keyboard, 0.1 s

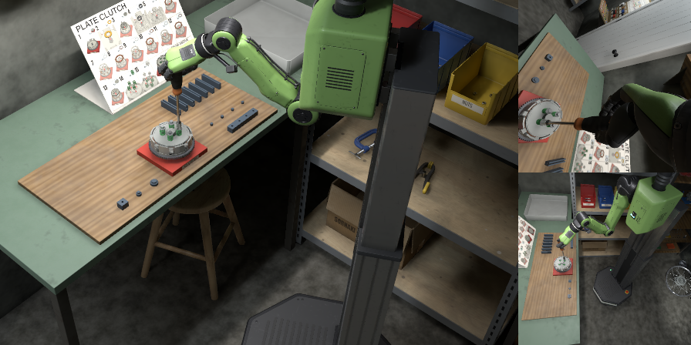R -182 1156 1603, -24 80 55, -92 -1 -39, 26, tips 15 26 124, 23 67 125, 6 67 125, -10 43 56. Base. Camera 2317, 3 69 73, 100 -4 0

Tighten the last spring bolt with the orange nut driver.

> k2 e2 l1 x15
